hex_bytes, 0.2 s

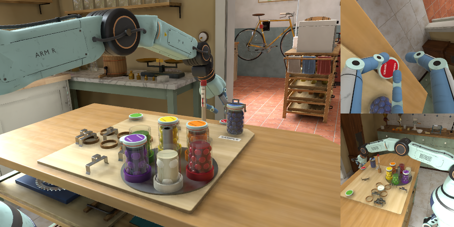R 181 305 1021, 40 84 36, 92 -37 -16, 35, tips 0 -25 147, 22 12 147, -22 13 147. Base. Camera 366, -1 30 95, 100 4 0

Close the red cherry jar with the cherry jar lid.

7CD83283E84682873CC16800800800800800800800800800800800800
